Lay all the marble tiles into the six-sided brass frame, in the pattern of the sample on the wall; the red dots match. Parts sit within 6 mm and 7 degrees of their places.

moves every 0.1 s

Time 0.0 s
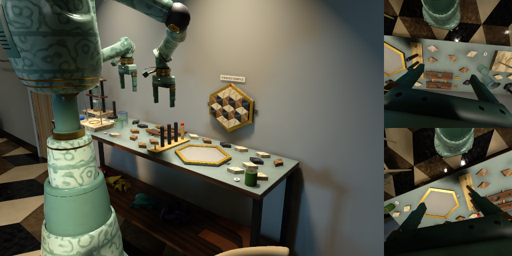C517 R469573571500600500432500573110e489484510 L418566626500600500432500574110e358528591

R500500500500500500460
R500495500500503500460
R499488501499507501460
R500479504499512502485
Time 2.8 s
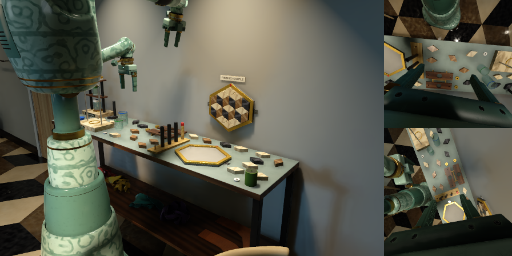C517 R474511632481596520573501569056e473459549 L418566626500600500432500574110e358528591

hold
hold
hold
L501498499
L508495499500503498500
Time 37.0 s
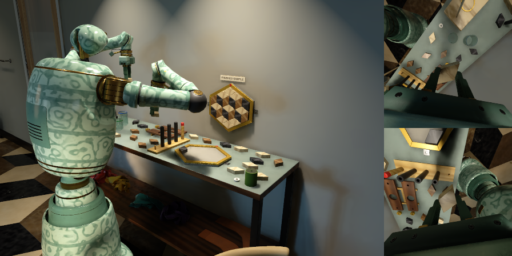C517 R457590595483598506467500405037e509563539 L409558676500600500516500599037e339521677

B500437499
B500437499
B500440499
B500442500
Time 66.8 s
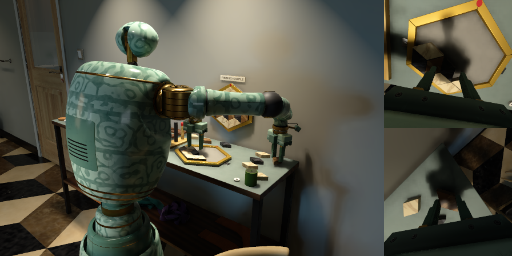C517 R598632554500600500542500409037e568555492 L505625575500600500582500443056e445571615

R477485503500506500500 L489459507500485500500
R470488505500506500500 L478461515500484500500
R465490506500507500500 L469468522500484500500
R461492506499507501500 L462475528500484501500
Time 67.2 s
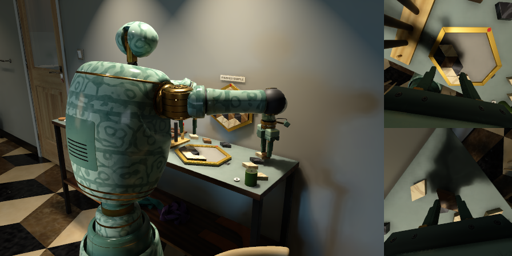C517 R586628556501600500533500406037e569552489 L497611581501600500593499463056e437557623

R460494507499507501500e500493502 L459483530500484501500
R460495507500507500500 L457489531500484501500
R460496507500507500500 L457492531500484501500
R460497507500507501500 L457494531500484501500
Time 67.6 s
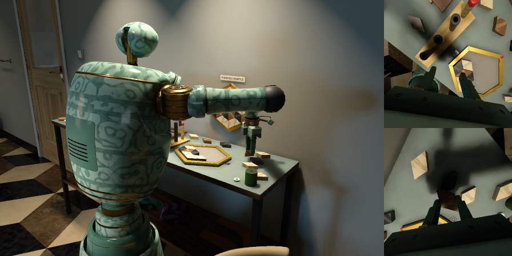C517 R566626560501600500521500402037e569550490 L476604596501600500599499490056e416550632

R461498506500507501500 L457496532500484501500
R460498506500507500500 L456498532500484501500e444501504
R460498507500507500500 L456500532500484501500
R460498507500507500500 L456502532500485500500
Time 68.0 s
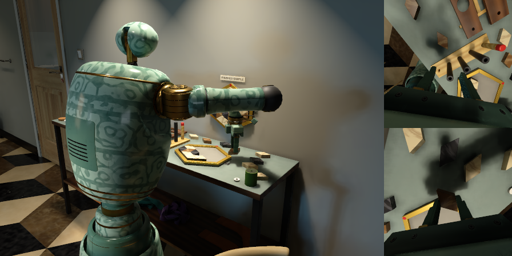C517 R549625563501600500511500401037e568550495 L457604611501600500599499514056e391550634

R460499506500507500500 L457503532500485500500
R460499506500508501500 L457505533500484501500
R461499507500508501500 L457508532500484501500
R463500507500507500500 L458510532500484501500
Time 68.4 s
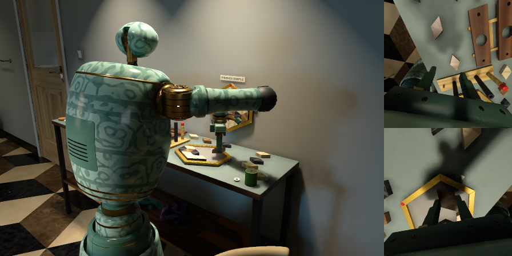C517 R531625566500600500499500400037e566552503 L438607625501600500593499538056e368551628

R464501505500507500500 L459513531500484501500
R467501505500507500500 L460520530500484501500
R471501505500506500500 L464526527501484500500
R478502504500506500500 L472531521501484500500
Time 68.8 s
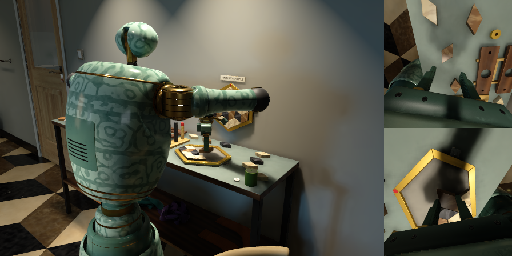C517 R518626568501600500490500401037e562555512 L423615636500600500582500557056e353553620

R483503502500506501500 L480534515500484501500
R491501501 L489529508500486500500
R498500500 L496522503501488500500
L499512500501493500500
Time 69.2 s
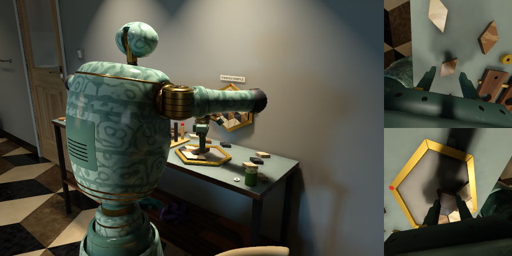C517 R514627569500600500484500401037e561557515 L417629641500600500567500574056e351556618

hold
hold
L500499500500500500500
hold
R500500500 L500500500
